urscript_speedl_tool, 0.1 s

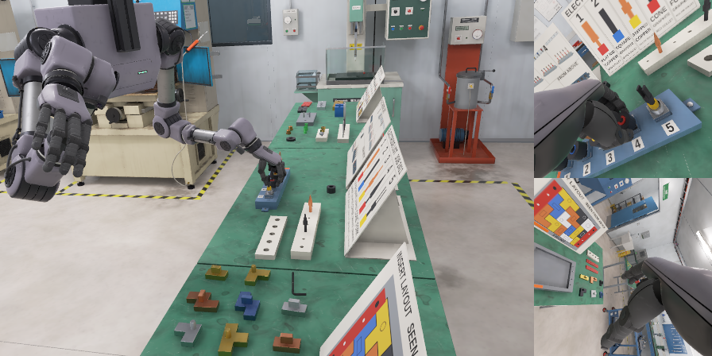R -349 222 646, -28 82 -50, 69 -19 -70, 96, tips 15 -12 123, 26 105 124, 5 106 125, -16 106 122, -40 102 103. L -17 605 1448, 0 100 0, -99 0 13, 24, tips 14 -28 124, 22 -68 126, 5 -66 125, -11 -40 59, -27 -37 54. Base. Camera 666, -2 38 93, 100 6 0

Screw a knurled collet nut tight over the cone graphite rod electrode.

speedl(in_tool([0.000, 0.000, 0.000, 0.00, 0.00, 0.00]), a=5) # right
rq_move(0) # right
set_thumb([0.000, 0.000, 0.000]) # right
set_index([0.000, 0.000, 0.000]) # right
set_middle([0.000, 0.000, 0.000]) # right
set_ring([0.000, 0.000, 0.000]) # right
set_little([0.000, 0.000, 0.000]) # right
speedl(in_tool([-0.010, 0.000, 0.002, 0.01, 0.00, 0.86]), a=5) # left
rq_move(231) # left
set_thumb([0.000, 0.000, 0.000]) # left
set_index([0.000, 0.000, 0.000]) # left
set_middle([0.000, 0.000, 0.000]) # left
set_ring([0.000, 0.000, 0.000]) # left
set_little([0.000, 0.000, 0.000]) # left
set_base([0.000, 0.000, 0.00])
